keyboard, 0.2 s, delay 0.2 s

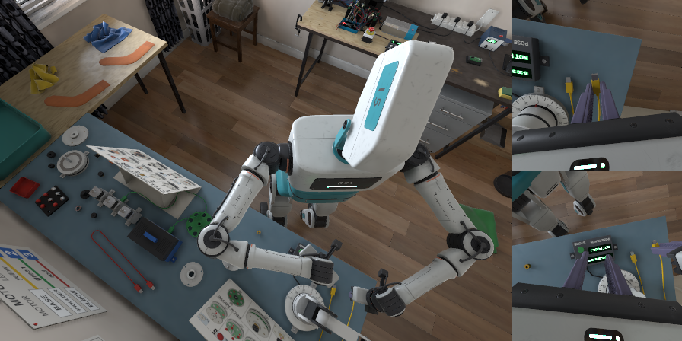R 241 921 55, 21 96 16, 64 -2 -77, 36. L 415 1040 -71, 0 100 -1, 97 0 -24, 15. Base. Camera 1100, 1 91 42, 100 -1 0

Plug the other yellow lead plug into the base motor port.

R> d18 f25 s22 k3 q6 j3 L> d40 r11 s3 q6 x15
